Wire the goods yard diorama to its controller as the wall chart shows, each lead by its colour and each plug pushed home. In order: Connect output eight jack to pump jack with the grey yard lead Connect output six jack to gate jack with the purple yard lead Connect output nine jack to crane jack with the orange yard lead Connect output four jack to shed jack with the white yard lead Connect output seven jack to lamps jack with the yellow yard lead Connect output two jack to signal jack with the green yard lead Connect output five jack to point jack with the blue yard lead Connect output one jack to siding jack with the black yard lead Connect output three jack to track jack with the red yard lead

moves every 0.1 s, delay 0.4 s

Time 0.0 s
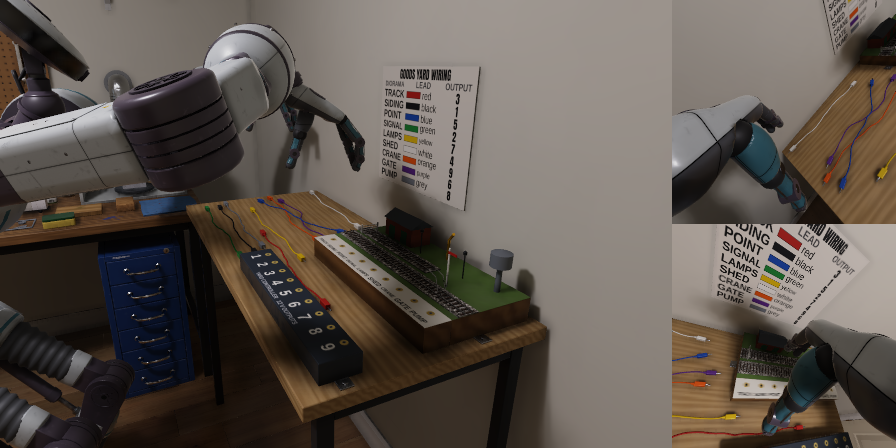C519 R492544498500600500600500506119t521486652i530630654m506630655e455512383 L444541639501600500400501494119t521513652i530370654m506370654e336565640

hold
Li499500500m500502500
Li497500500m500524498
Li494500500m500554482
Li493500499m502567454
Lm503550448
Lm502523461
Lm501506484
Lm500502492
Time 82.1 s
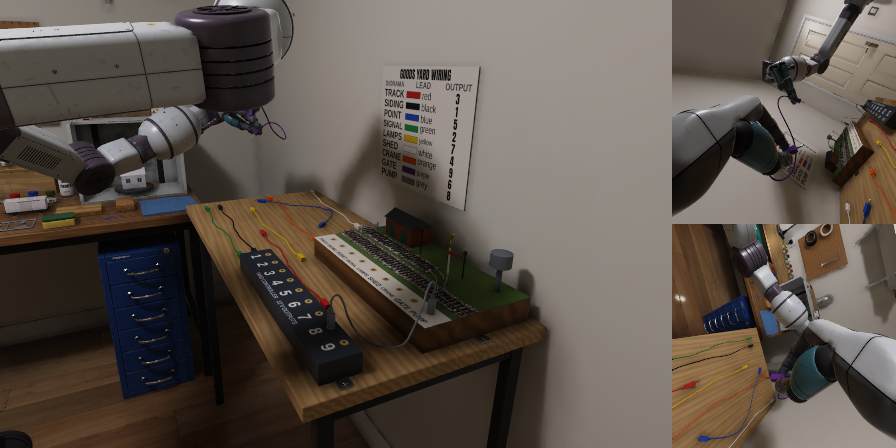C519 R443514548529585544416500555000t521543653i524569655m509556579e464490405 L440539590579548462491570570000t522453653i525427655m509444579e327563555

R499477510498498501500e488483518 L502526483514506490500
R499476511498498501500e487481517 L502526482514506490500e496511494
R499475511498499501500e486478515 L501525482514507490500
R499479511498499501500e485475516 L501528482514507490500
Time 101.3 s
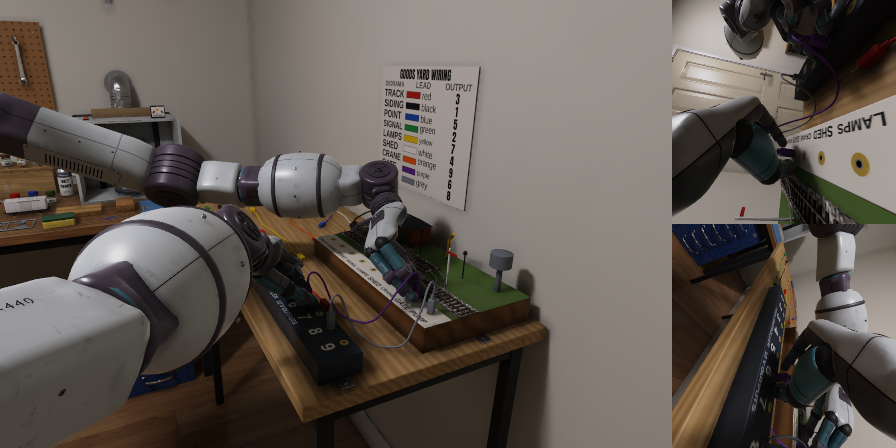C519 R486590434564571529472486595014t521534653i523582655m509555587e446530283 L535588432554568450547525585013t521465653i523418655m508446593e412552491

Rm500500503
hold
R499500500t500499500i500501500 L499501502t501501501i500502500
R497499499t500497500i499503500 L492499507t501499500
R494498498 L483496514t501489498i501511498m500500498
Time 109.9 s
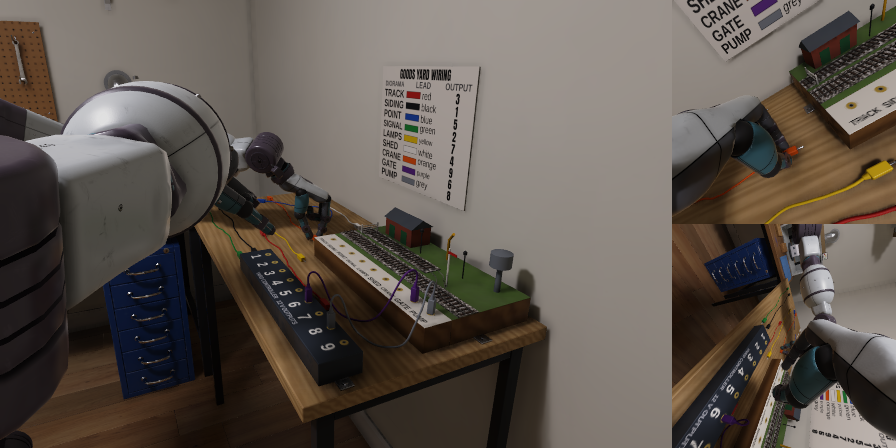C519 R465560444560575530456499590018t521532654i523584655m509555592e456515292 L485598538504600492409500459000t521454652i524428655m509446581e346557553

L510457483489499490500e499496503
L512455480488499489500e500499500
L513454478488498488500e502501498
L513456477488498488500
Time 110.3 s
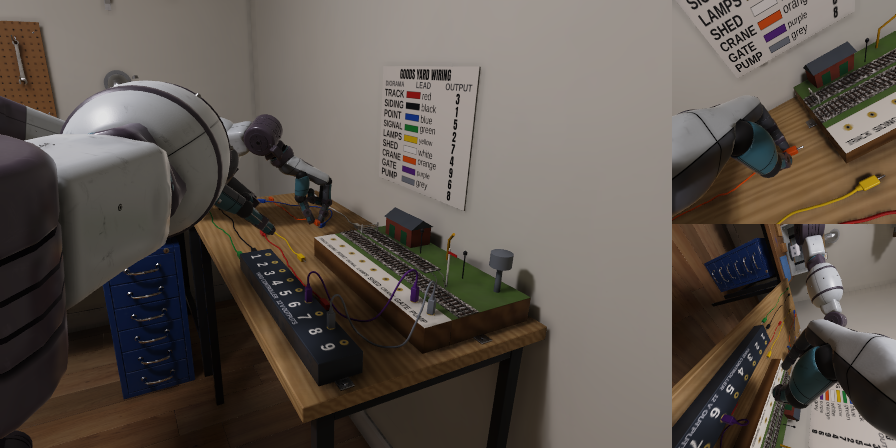C519 R465560444560575530456499590018t521532654i523584655m509555592e456515292 L487584535510598486409504458000t521454652i524428655m509445579e347554554

L513457477488498488500
R500496500 L513458478488498489500
R500487500500499500500 L512461480489499489500
R499481508500497500500 L511462481489499489500
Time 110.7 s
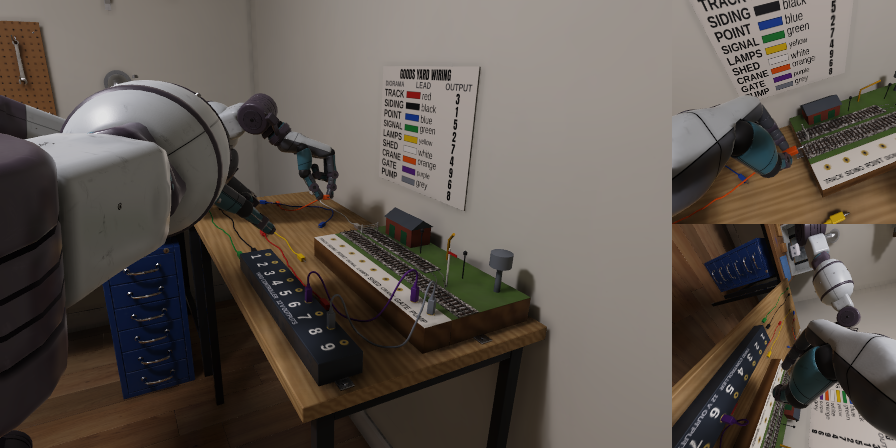C519 R465560444560574530456499590018t521532654i523584655m509555592e456515292 L493564525527591470412512455000t521454652i524428655m509445579e348554554

R498479523500496500500 L511460481489498489500e509504494
R498483538499495500500 L508457488489498489500e506502496
R498489546499494500500 L502455503488498488500e498502500
R497495550500494500500 L492460520488498488500
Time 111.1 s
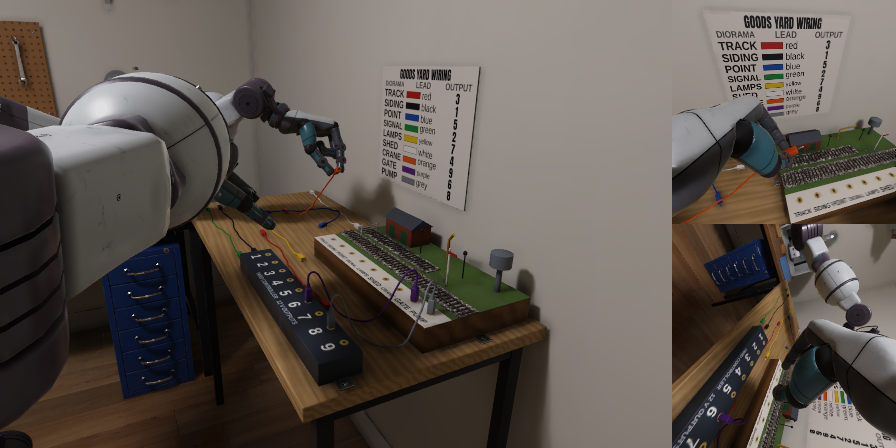C519 R465556445559574531454499589018t521532654i523584655m509555592e456513293 L499546516542580457415518451000t521454652i524428655m509445579e352556551

R496497550501495500500e520499549 L483470534488499488500
R496498550501495499500 L477479543488499488500
R496499550500494499500 L475484547487498488500
R497500549500494500500 L476486548488498488500
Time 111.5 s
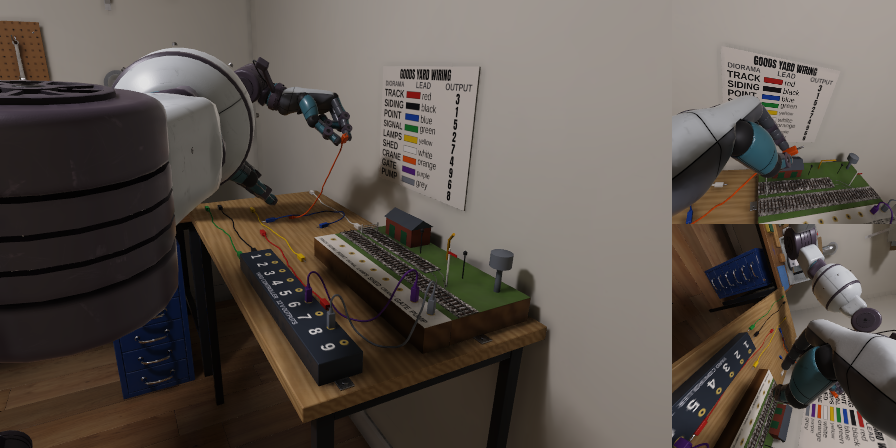C519 R464551463556575535447500585018t521532654i523584655m509555592e466512311 L501527515555564447420523445000t521454652i524428655m509445579e351557551

R497499549500494500500e510498548 L476487548490499490500
R497500549501494500500e507497549 L476486548493499493500
R497499549501494500500 L476484547
R496500549501495500500 L477484546
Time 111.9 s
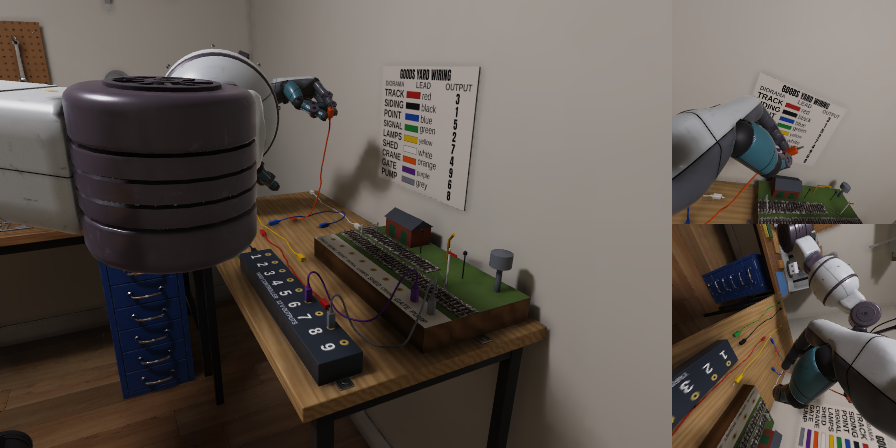C519 R462550485554575539440500580018t521532654i523584655m509555592e472511333 L491518534566543439426527439000t521454652i524428655m509445579e336560554

R497500549500495499500 L477483547
R497500549500494499500e500498547 L478480545
R497499549501494500500e498497546 L479474542e490483510
R497499549501494500500e495500546 L483466535e497480509
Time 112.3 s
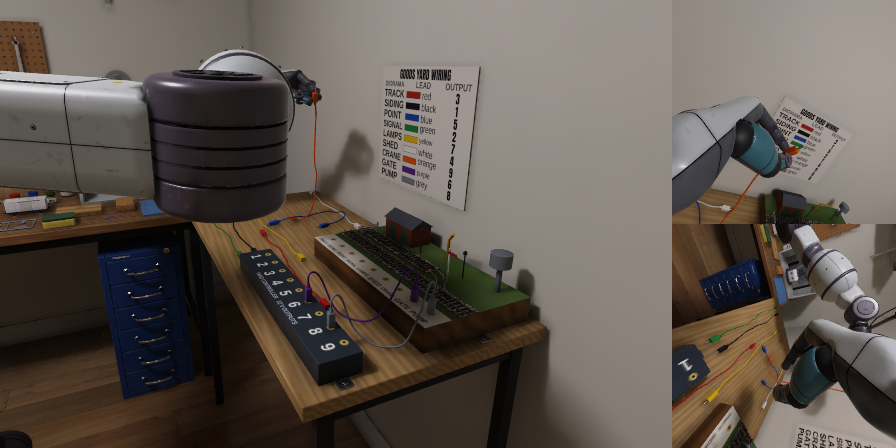C519 R460550506550575544434500575018t521532654i523584655m509555592e475510353 L481511553569535437428528437000t521454652i524428655m509445579e325556558

R497498549501494500500e493501547 L487456527e504477508
R497500549501495500500e491502547 L492451516500500500500t503486496m500499499e510475508
R497500549501495500500 L497448508e514474508
R497499547501495499500 L500448502
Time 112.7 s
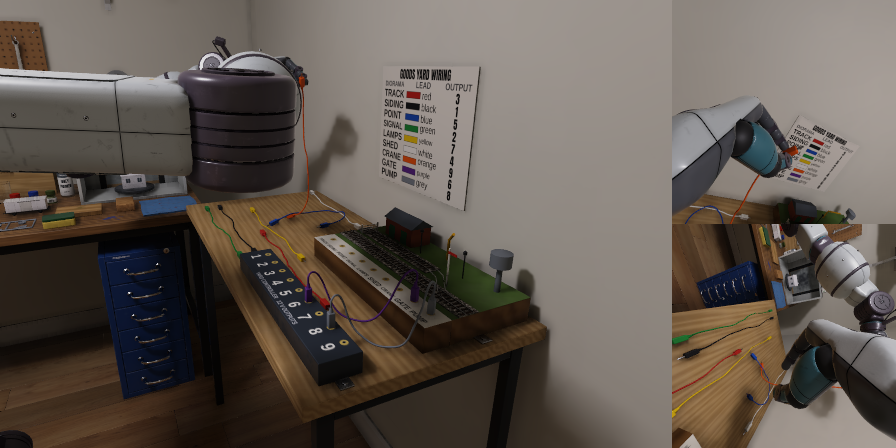C519 R458550527546575548428501569018t521532654i523584655m509555592e474510374 L472499571569535437428528437000t521454652i524428655m509445579e321549562

R497499544501495499500 L501451500
R498499538500496500500 L501457500
R498500531500496500500e487503530 L500465500
R499500521 L500477500
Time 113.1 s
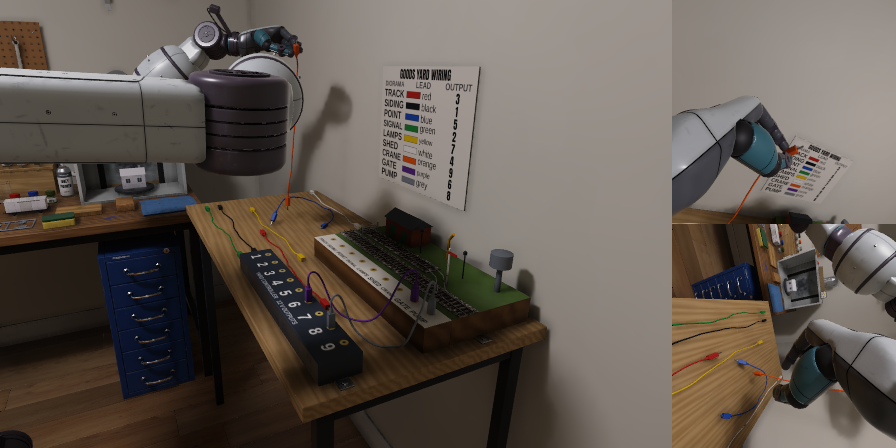C519 R457550548542575551422500563018t521532654i523584655m509555592e469511394 L470478576569535436428528437000t521454653i524428655m509444578e327538566

L500489500
hold
hold
R500500500
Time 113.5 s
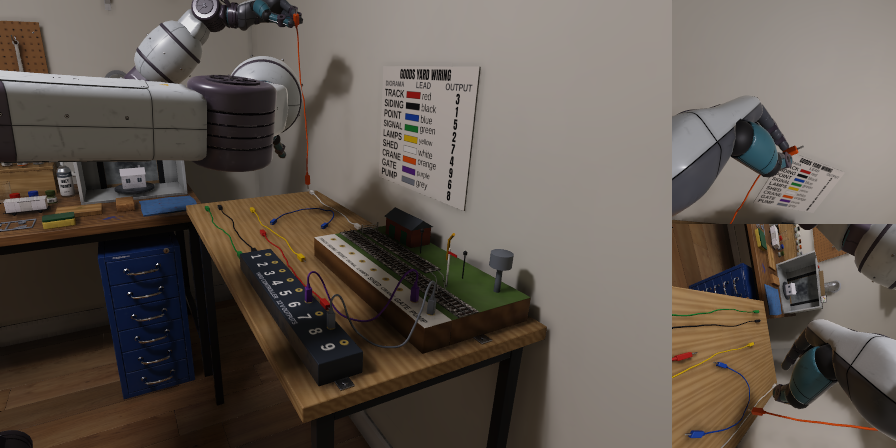C519 R455550562539575553419501559018t521532654i523584655m509555592e463512408 L470463576569535436428528437000t521454653i524428655m509444578e333530567

hold
hold
hold
hold
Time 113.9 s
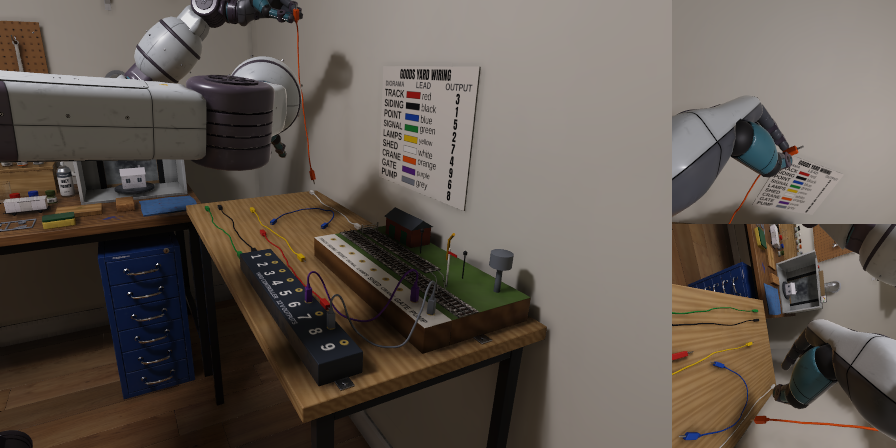C519 R456550562540575554419500559018t521532654i523584655m509555592e463512408 L470462575569535437428528437000t521454653i524428655m509444578e334530567

hold
hold
hold
hold
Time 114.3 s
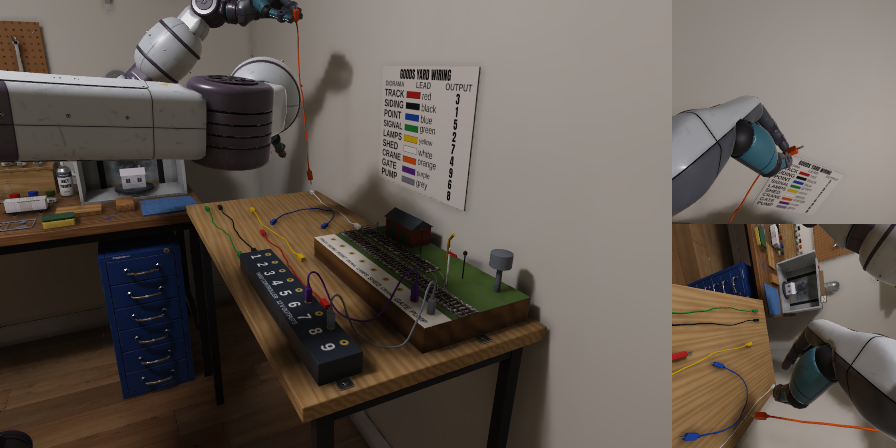C519 R455550562540575554419500559018t521532654i523584655m509555592e463513408 L470462576569535437428528437000t521454653i524428655m509444578e333530567

hold
hold
hold
hold
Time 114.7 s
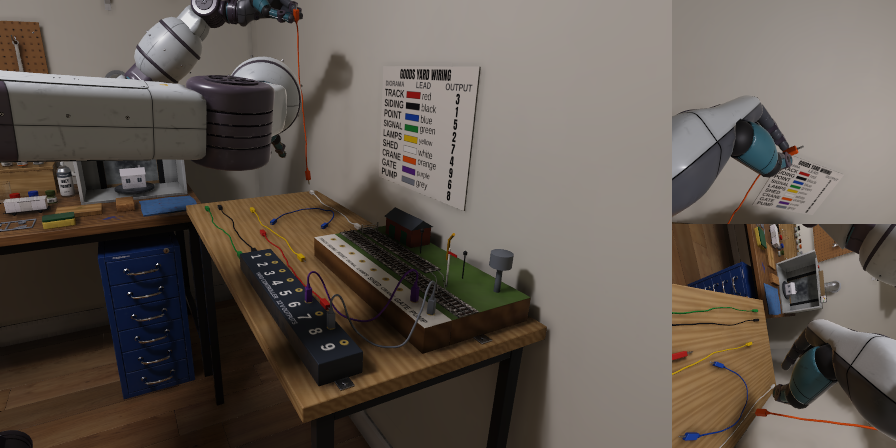C519 R455550562540575554419500559018t521532654i523584655m509555592e463513408 L470462576569535437428528437000t521454653i524428655m509444578e333530567

hold
hold
hold
hold
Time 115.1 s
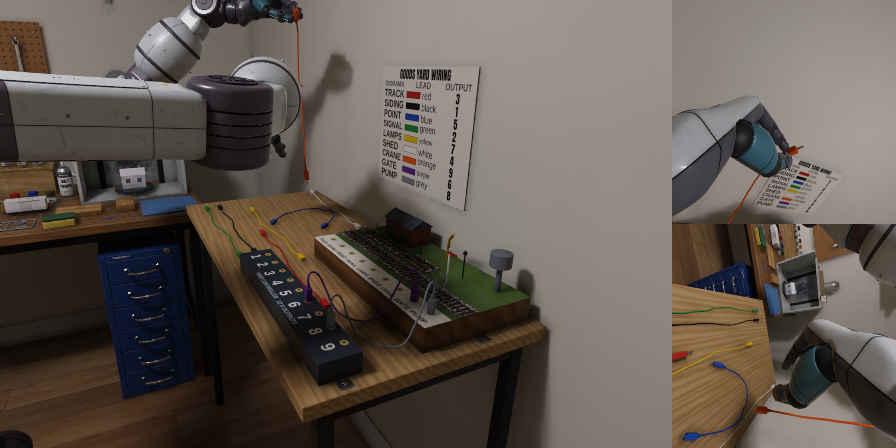C519 R456550562540575554419500559018t521532654i523584655m509555592e463513408 L470462576569535437428528437000t521454653i524428655m509444578e333530567

hold
hold
hold
hold
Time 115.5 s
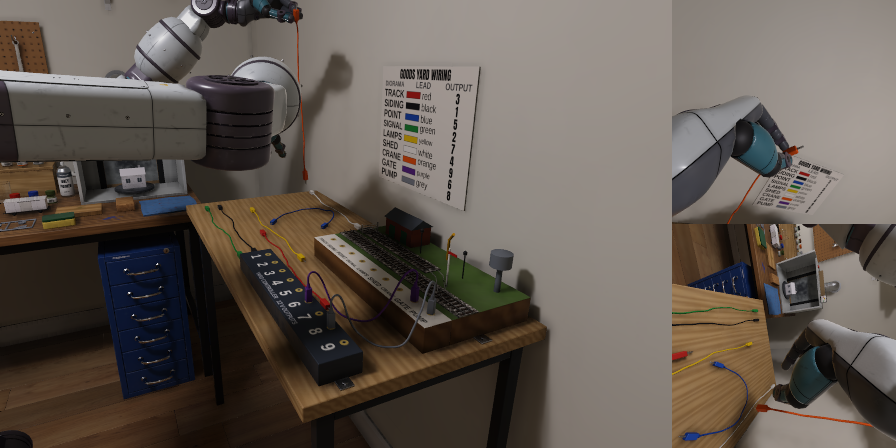C519 R456550562540575554419500559018t521532654i523584655m509555592e463513408 L470462576569535437428528437000t521454653i524428655m509444578e333530567

hold
hold
hold
hold
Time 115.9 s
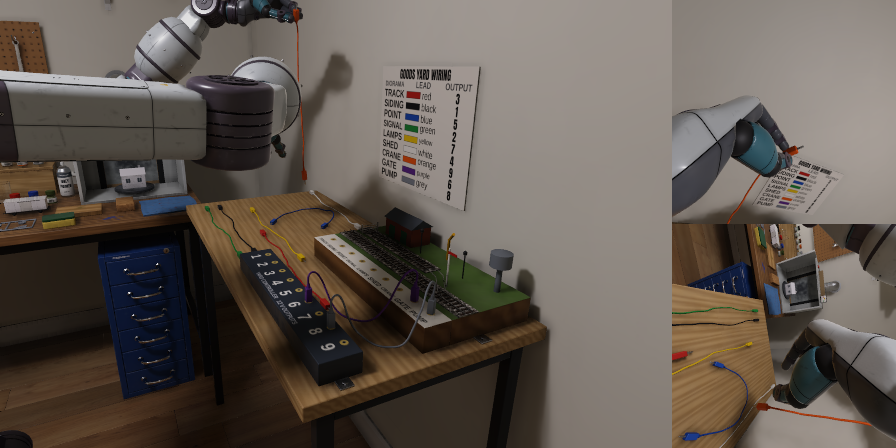C519 R456550562540575554419500559018t521532654i523584655m509555592e463513408 L470462576569535437428528437000t521454653i524428655m509444578e333530567

Lt504486496i502514496
hold
hold
hold
hold
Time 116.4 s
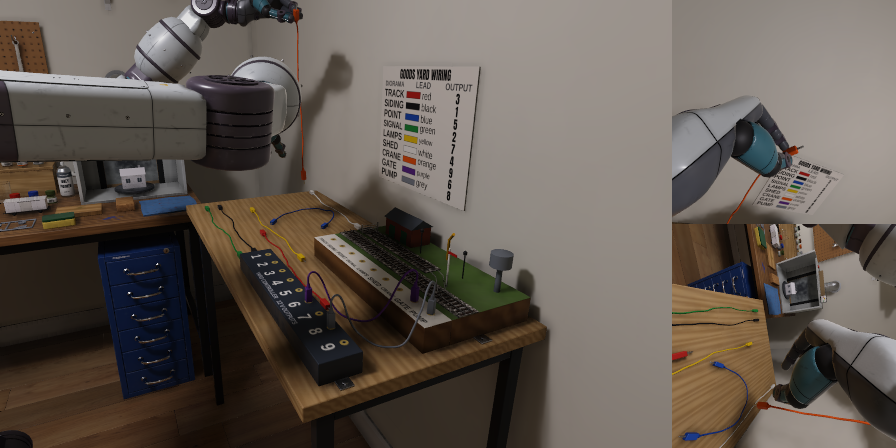C519 R456550562540575554419500559018t521532654i523584655m509555592e463513408 L470462576569535437428528437000t521454653i524428655m509444578e333530567

hold
hold
hold
hold
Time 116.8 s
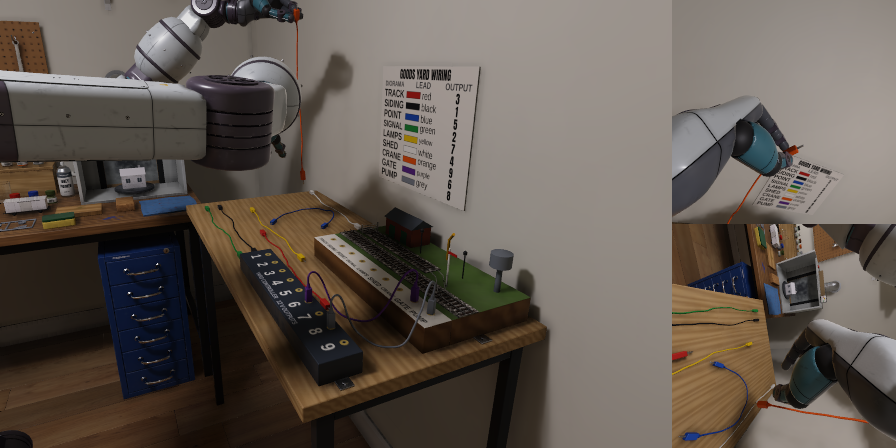C519 R455550562540575554419500559018t521532654i523584655m509555592e463513408 L470462576569535437428528437000t522454653i524427656m509444578e333530567

hold
hold
hold
hold
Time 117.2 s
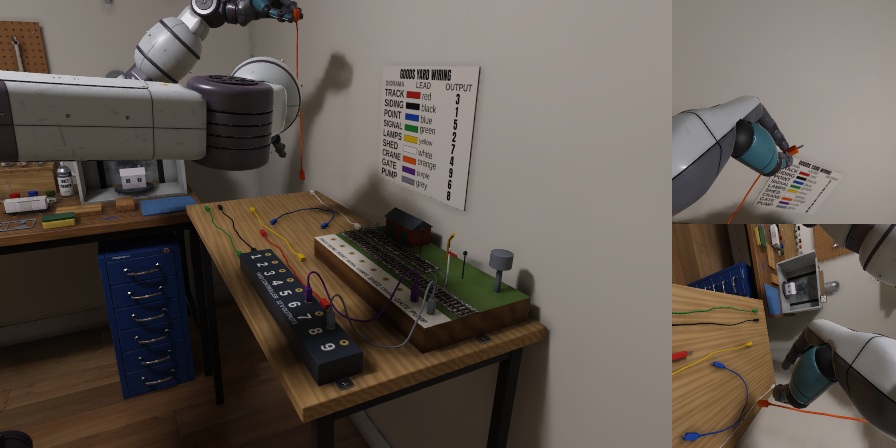C519 R455550562540575554419500559018t521532654i523584655m509555592e463513408 L470462576569535437428528437000t522454653i524427656m509444578e333530567

hold
R507510506500502499500
R515520512500505497500
R519529517501506496500
R521529519501507495500e491506516
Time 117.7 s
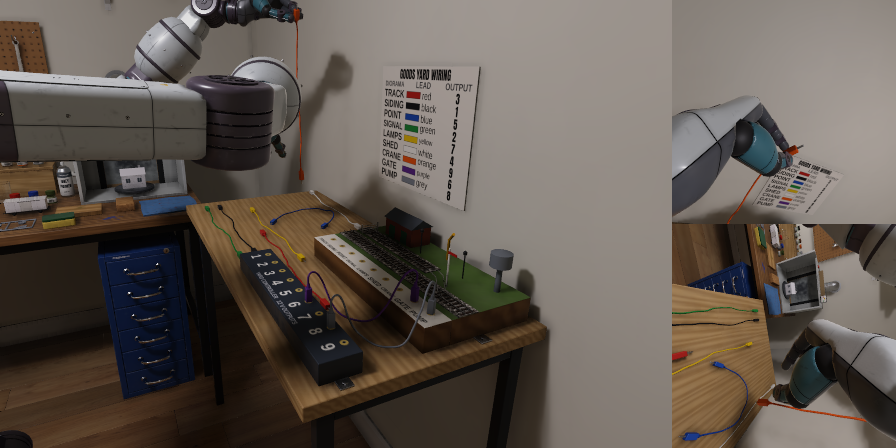C519 R455550562540575554419500559018t521532654i523584655m509555592e463513408 L470462576569535437428528437000t522454653i524427656m509444578e333530567

R520528518500507496500
R518520516501506496500
R515514514
R514507513
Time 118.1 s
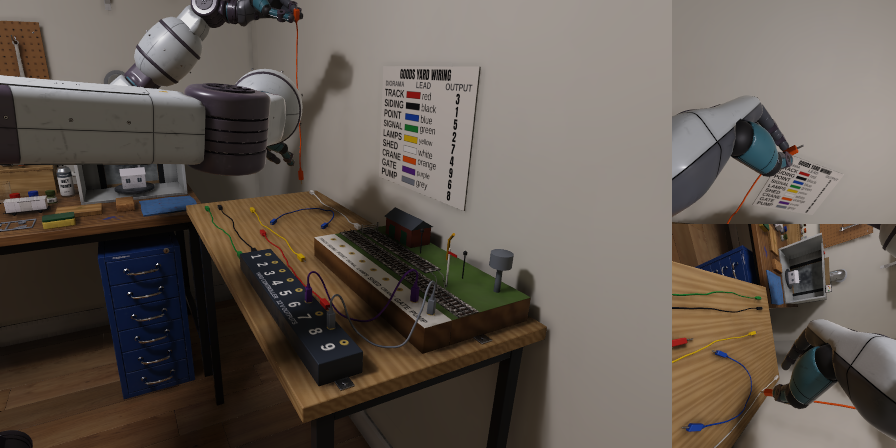C519 R463560569547572550424504565018t521532654i523584655m509555592e460516414 L470463576569535437428528437000t522454653i524427656m509444578e333530567

R512504512
R510503509
R505501505
hold
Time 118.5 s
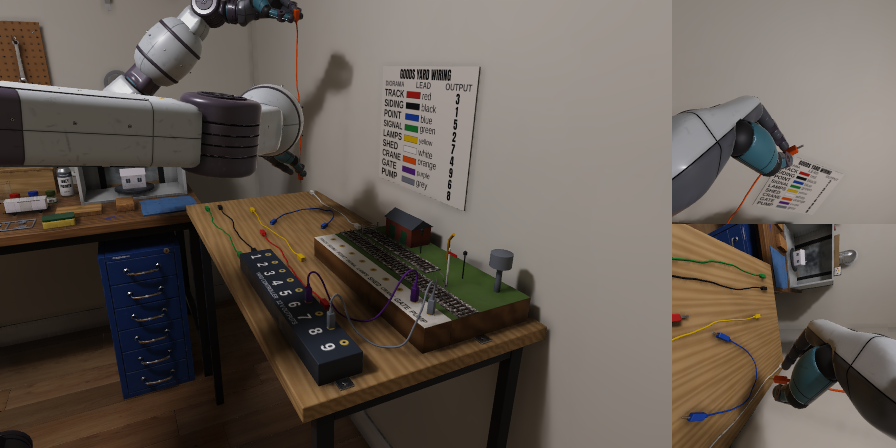C519 R470566575552570548428506569018t521532654i523584655m509555592e455519421 L470462576569535437428528437000t522454653i524427656m509444578e333530567

R500500500
R500500500
Lt502487496
hold
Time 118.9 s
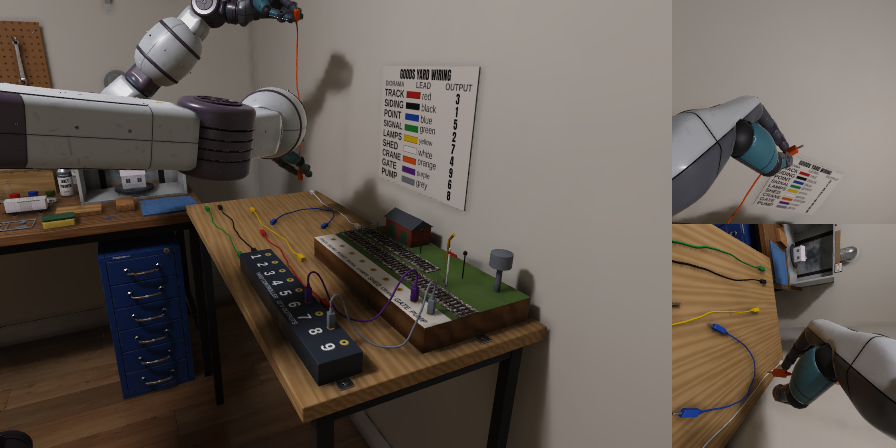C519 R473567578552570548428506569018t521532654i523584655m509555592e453520424 L470462576569535437428528437000t522454653i524427656m509444578e333530567

Rt500504500i500498500
R498499501t500505500i500495500
R496499502t501507499i501495499
Rt500502500i500499500
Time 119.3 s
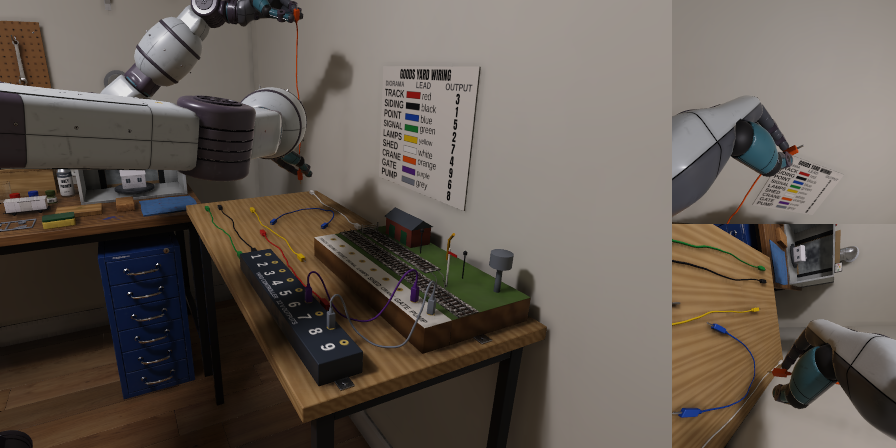C519 R473567578552570549428506569018t521532654i523584655m509555592e453520424 L470462576569535437428528437000t522454653i524427656m509444578e333530567

Rt500504500i500497500
Rt500503500
Rt500505500i501495500
Rt500505500i501495500
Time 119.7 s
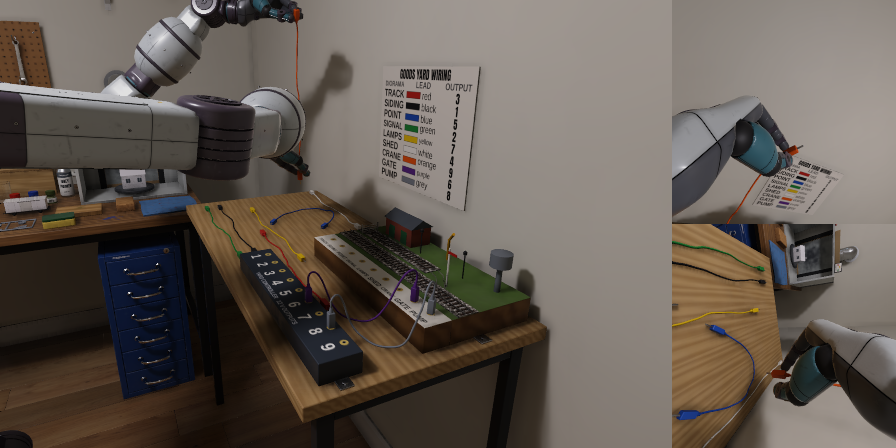C519 R472567578552570548428506569009t522537653i523580654m509555592e453520424 L470462576569535437428528437000t522454653i524427656m509444578e333530567

Rt500504500i501495500
R499500500t499505500i500495500
Rt499505500i500495500
R500500500t500505498i500495498
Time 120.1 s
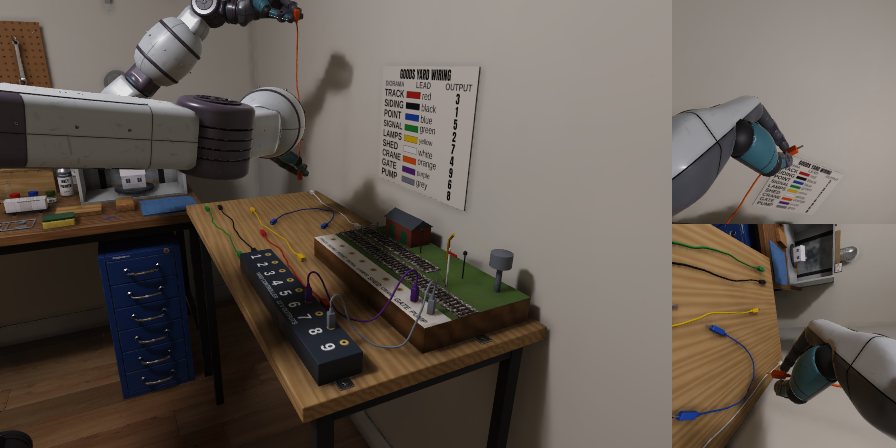C519 R472567578552570549428506569003t522541653i524576655m509555592e453520424 L470462576569535437428528437000t522454653i524427656m509444578e333530567

Rt502513495i502487495m500500497
Rt504521492i504480492m500499496
Ri504480492
Rt503521492m500500496
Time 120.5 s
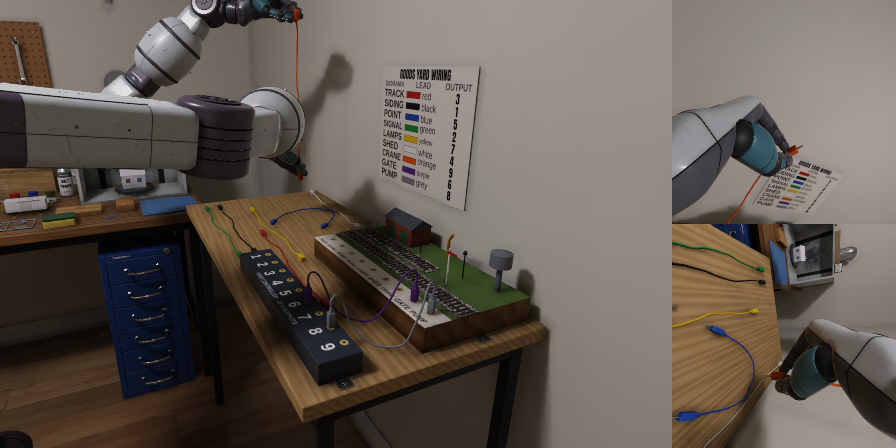C519 R472567578552570549428506569000t521544654i524573655m509555592e453520424 L470462576569535437428528437000t522454653i524427656m509444578e333530567

Rm500500496
Ri502480492m500500496
Rt505520493m500500496
R499499499 L499502501501500499500t502484494i503517494m500500501
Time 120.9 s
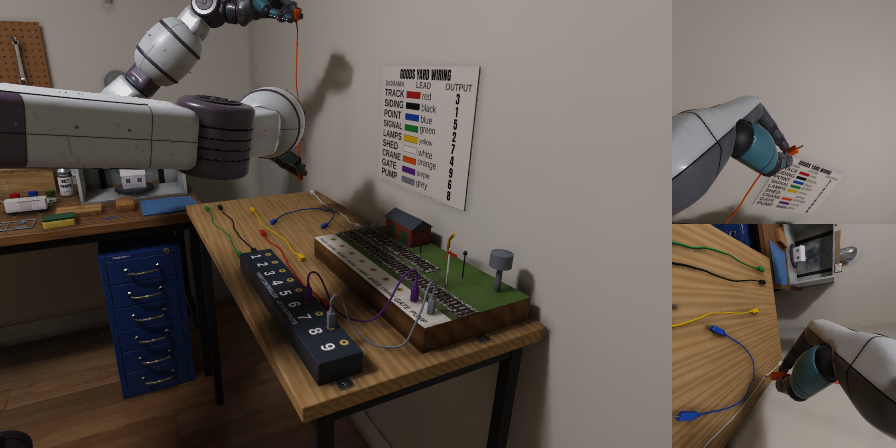C519 R472567578552570549428506569000t521546653i526572654m509554588e453520424 L470462576569535437428528437000t522454653i524427656m509444578e333530567

R495493493499499501500m500500496 L494510506506503496500t503479492i504522491
R491485487498498502500e509488488 L488518512512506493500
R489481484498498502500m500501497e511485485 L484523515515507491500t503478492i504523491
R488481484498498502500e511486485 L484523515515507491500
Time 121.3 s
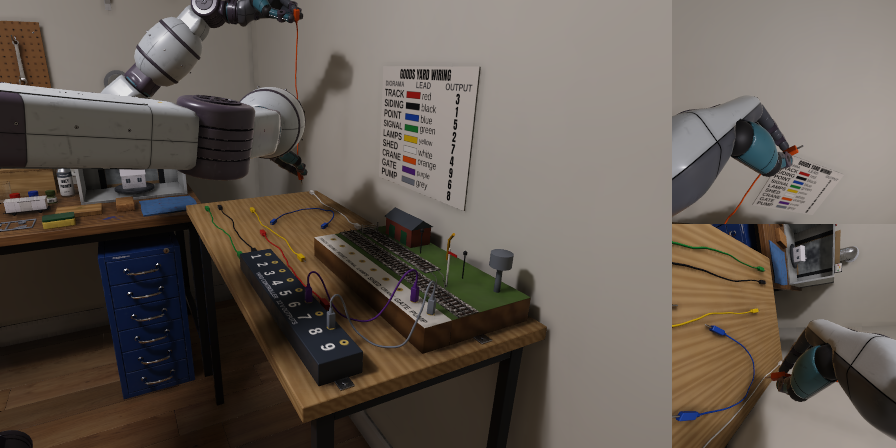C519 R471567578552570549428506569000t520546653i525572654m509554583e453520424 L470463576569535437428528437000t522454653i524427656m509444578e333531567

R488482483498498502500 L485525515515507491500
R488482483498498502500 L485524515515507491500
R489481484498498503500 L485524514515508491500
R488481484497498503500 L484524514515508491500
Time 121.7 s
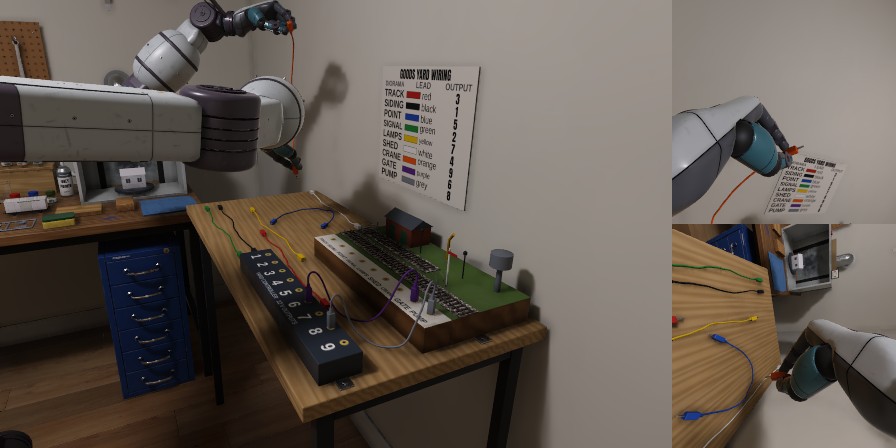C519 R467560572550572548426506567000t520546653i524572654m509555580e457515418 L463472581568540439428548451000t521454653i524428655m509444579e330538565

R488481483497498503500 L484524515515508491500
R488481484498498502500 L484524515515508492500
R489482484498498502500e506486488 L485524514515508492500
R488482484498498503500 L486524513515508492500
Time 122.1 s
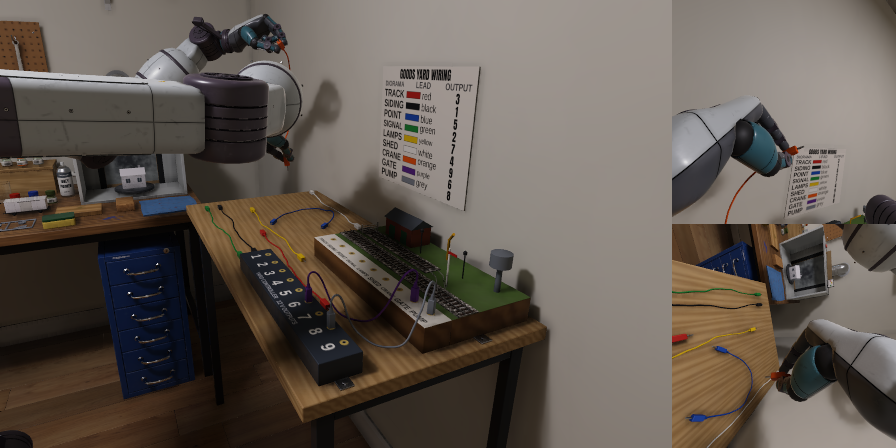C519 R462552565546575548424505565000t520546653i524572654m509555579e461510412 L457482588568545442431566471000t521454653i524428655m509444579e330546562

R488481484498498503500 L485526512515507492500
R489481485497498502500t506520493m500501499 L486528511516507492500
R489479486497498502500 L487528509516508491500
R489478487498498502500 L487528507515508491500e503501499
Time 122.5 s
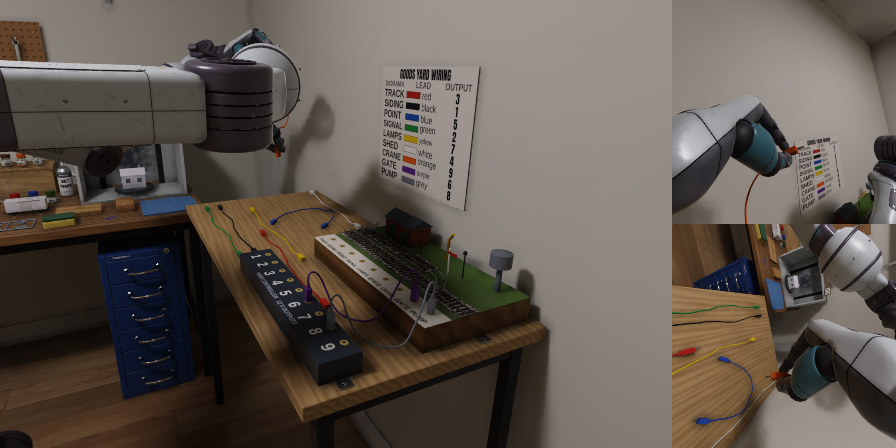C519 R457544558543577547422505563000t520546653i524572654m509555579e464505406 L450492594568549445439579494000t521454653i524428655m509444579e332550560

R490478488498498503500 L488530505515508492500
R489476489498498502500 L489530502516507492500
R489477491498498502500e501485496 L491532500515507491500
R491476492498498502500 L492532497514507490500
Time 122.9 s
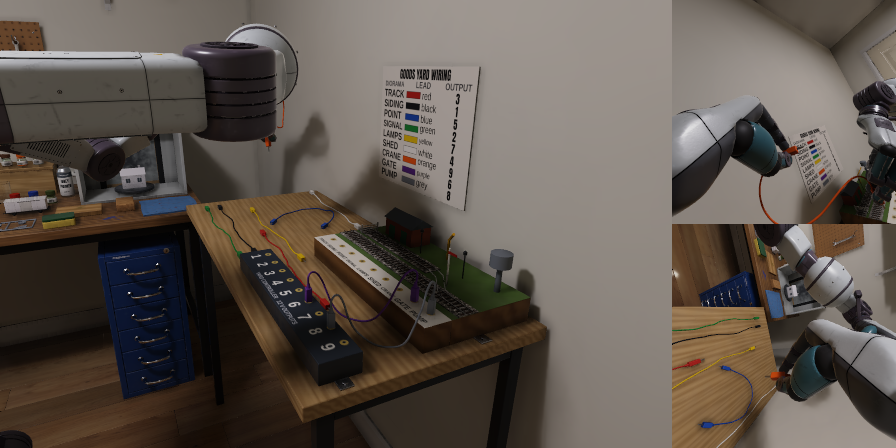C519 R452536552539580546420505560000t521546653i524572654m509556579e466501402 L444505598570552450450585518000t521454653i524428655m509444579e334553558

R492475494497498502500 L494532495514507490500
R492474496498498503500 L495531492515507490500
R493473499498498503500 L496532489515507490500
R494474501498499502500e495485509 L498531487514507490500t505477492
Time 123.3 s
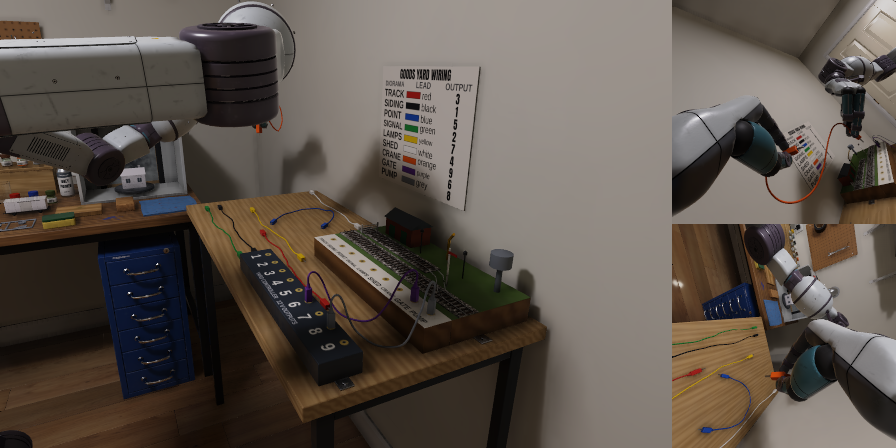C519 R447526547536582545418504558000t521546653i524572654m509556579e466495401 L440518599573552455465584541000t521454653i524428655m509444579e334557557

R495473504498499502500e494484509 L500529485514507490500
R495474506498498502500e493486511 L500529484514507490500
R497474508498498502500t506521493i503481493e491486515 L501529483514507490500e499511493
R498474510498498502500 L502528482515507490500
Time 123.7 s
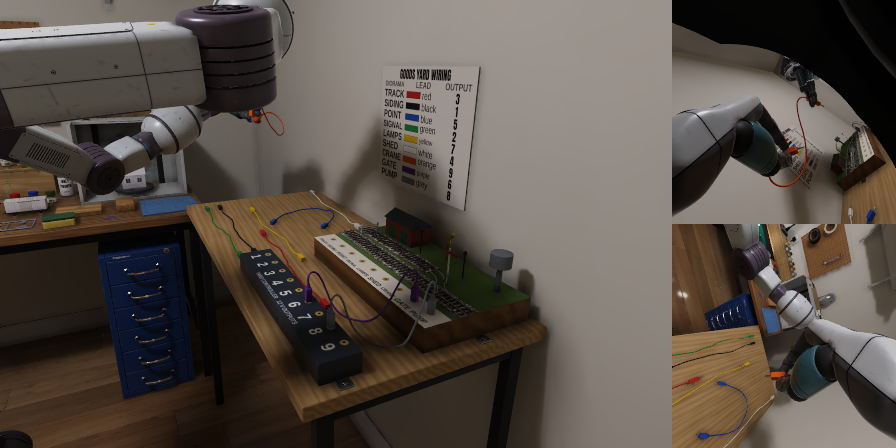C519 R444515546532584543417503556000t521546653i524572654m509556579e465490403 L439531595577550460482577561000t521454653i524428655m509444579e334563553

R499473511498498502500 L503526482515507490500
R499477511498498502500 L503529481514507490500
R500475512499499501500e487484518 L503527481514507490500
R499476512498499501500e485476516 L503528481514506490500
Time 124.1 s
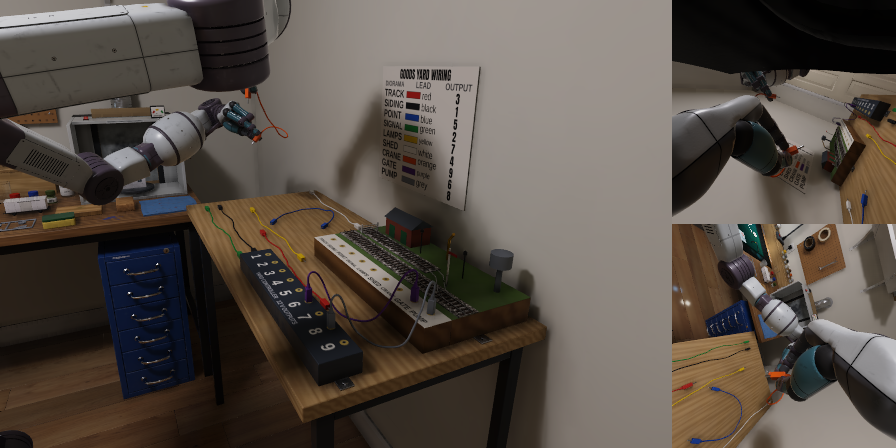C519 R443503549528587542415502553000t522546653i524572654m509556579e461484409 L439543588581546463500563578000t522453653i524428655m509444579e334568550

R499474512498498501500e483472516 L503527481514506490500e493510494
R499474512499498501500e482472516 L502527482514507490500e486505499
R499476512499499502500e481473515 L501525483513507490500e487504500
R499480510499499501500e483478514 L502523485511505492500t503483494i503517494
